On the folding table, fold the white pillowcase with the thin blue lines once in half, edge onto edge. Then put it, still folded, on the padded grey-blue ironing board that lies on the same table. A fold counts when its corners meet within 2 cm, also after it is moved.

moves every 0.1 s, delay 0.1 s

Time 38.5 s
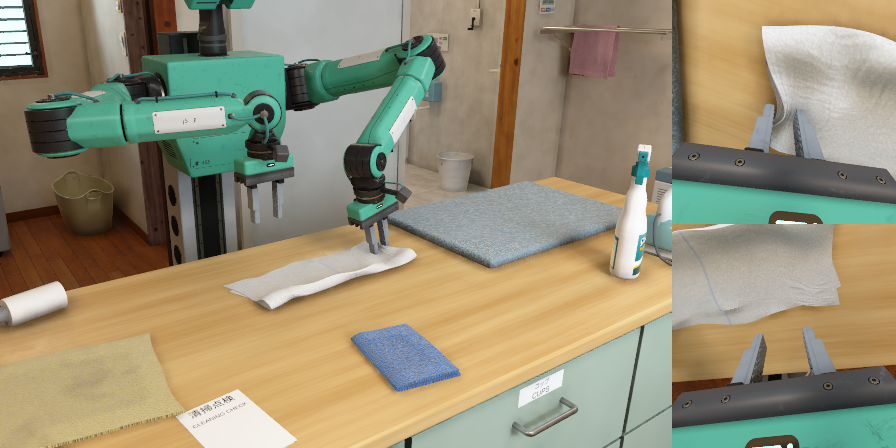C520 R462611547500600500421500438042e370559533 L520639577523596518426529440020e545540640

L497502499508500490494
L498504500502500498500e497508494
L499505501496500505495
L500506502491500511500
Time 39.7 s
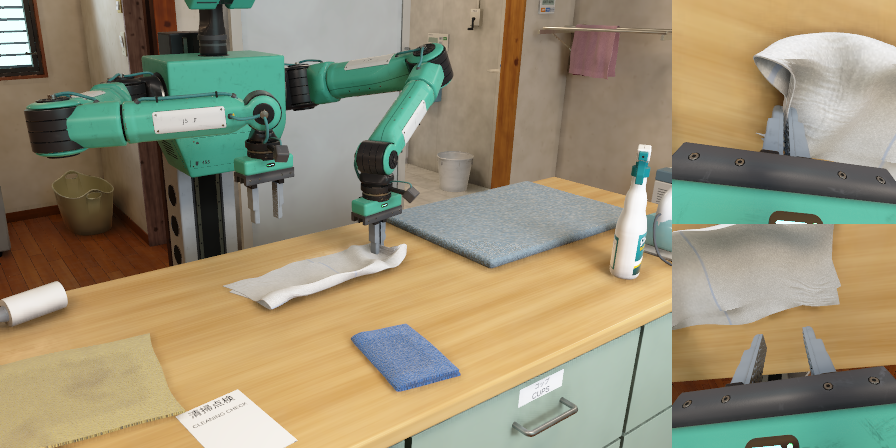C520 R462611547500600500421500438042e370559533 L519640576502600502422503437003e555546651

L499492501
L499486501501500498500
L499483501502500498500
L499488501
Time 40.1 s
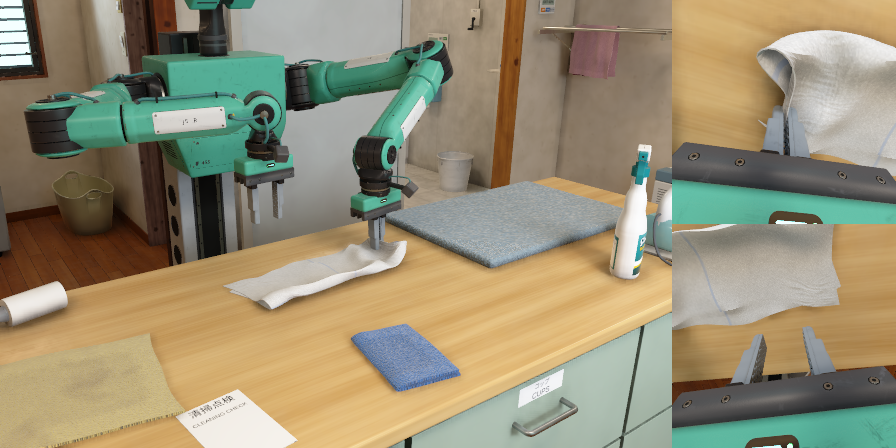C520 R462611547500600500421500438042e369559533 L519636576505600504422506437003e554543651

hold
L500499501
hold
L500498501
L505496505
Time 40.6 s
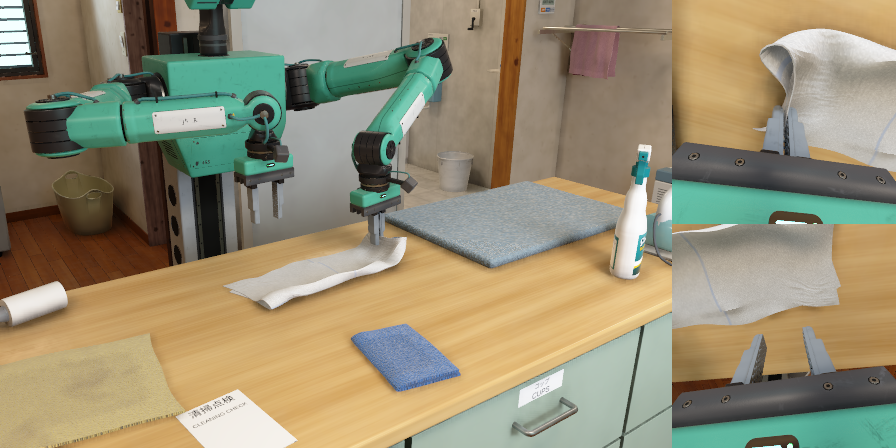C520 R462611547500600500421500438042e369559533 L519635576505600504422507437003e554542651

L513493511499500501500e507496514
L524488519498500502500
L533484526498500503500
L539483531498500503500
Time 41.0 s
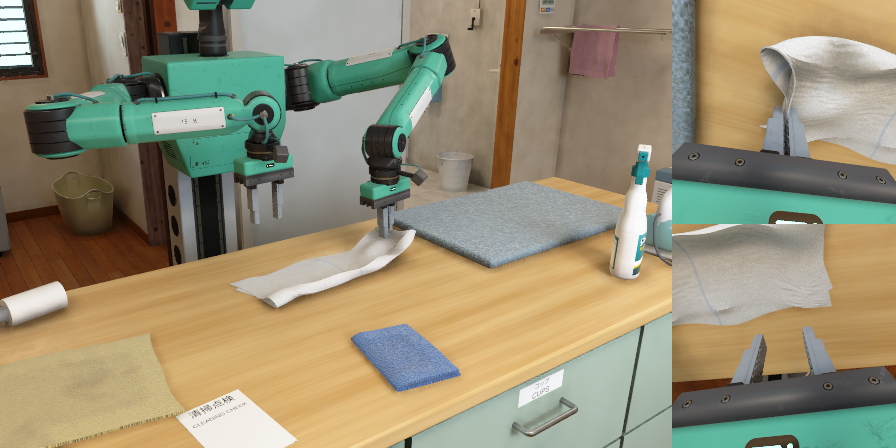C520 R462611547500600500421500438042e369559533 L528631583503600502422504437003e559540662

L542485533498500503500e518500548
L543491533e515501546
L544495533e512504542
L544499534500500500500e510507540
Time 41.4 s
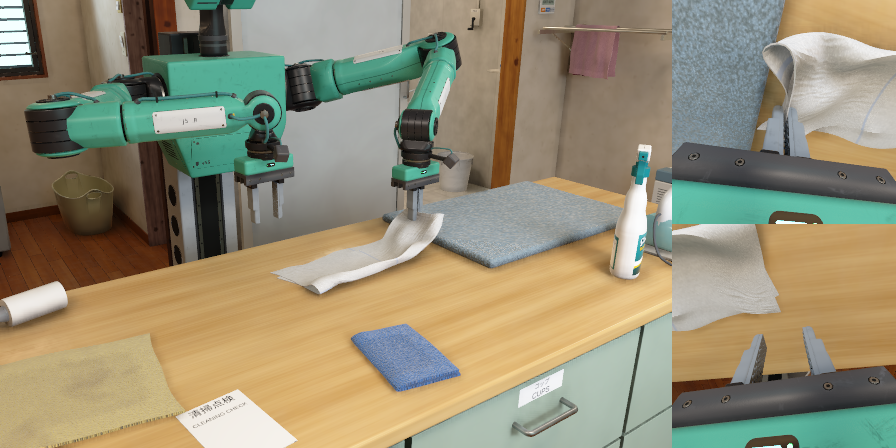C520 R462611547500600500421500438042e369559533 L546627596500600500422500437003e566540682

L544502534e508508539
L545505534e507511538
L544508534e506517535
L543509534e505521534
